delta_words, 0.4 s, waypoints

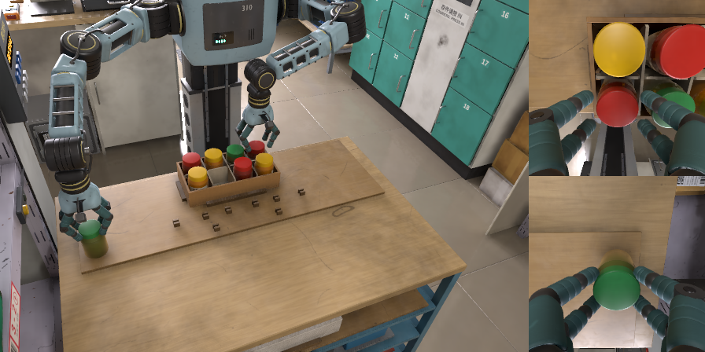R -370 763 675, 0 100 0, -93 0 -38, 36, tips 19 -26 131, 19 26 131, -19 25 131, -19 -25 131. L 17 744 1017, 0 100 1, -93 1 -38, 49, tips 19 33 130, 19 -33 131, -19 -32 131, -19 32 131. Base. Camera 855, 3 65 76, 100 -5 0

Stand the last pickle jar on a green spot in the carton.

R right 5 up 67 away 4 tipaway 0 close 18t500519494i500472489m500472489r500528489 L right 82 up 65 tipnear 1 open 6t500503501i500497500m500497500r500503500 B500501500
